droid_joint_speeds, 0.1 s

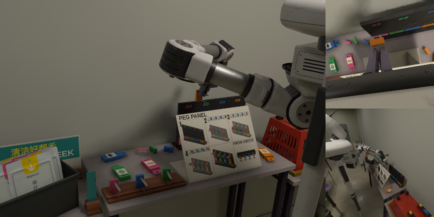R joints -46 107 86 124 101 71 -68, 720 -154 288, 47 -14 -87, -28 -96 0, 7. Torso joints 630. Base. Camera -144 892 702, 68 -65 -34, -68 -73 4

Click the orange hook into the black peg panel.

[0.78, 0.06, 0.13, -0.18, 0.08, 0.18, -0.56, 1.00, 0.000, 0.000, 0.000, 0.00]
